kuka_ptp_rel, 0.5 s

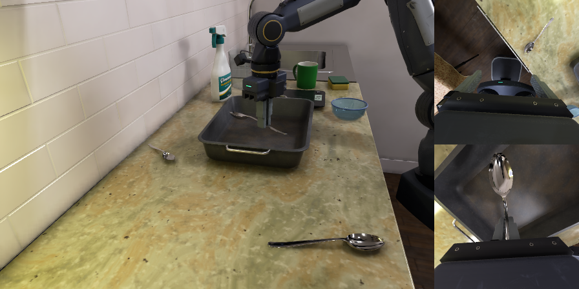R joints 41 14 21 90 -25 71 60, 407 -440 996, 0 0 -100, -96 -26 0, 8. L joints -45 25 -9 69 -12 98 36, 414 29 1170, 0 0 -100, 0 -100 0, 110. Torso joints 479. Camera 840 163 1316, -39 -80 -46, -88 46 -5

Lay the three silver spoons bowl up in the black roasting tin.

R: PTP_REL {A1 0.30, A2 4.40, A3 -2.25, A4 4.81, A5 -2.45, A6 -8.98, A7 1.91}
R: GRIP(0.0)
L: PTP_REL {A1 -0.01, A2 -0.05, A3 0.00, A4 0.07, A5 -0.01, A6 -0.03, A7 0.01}
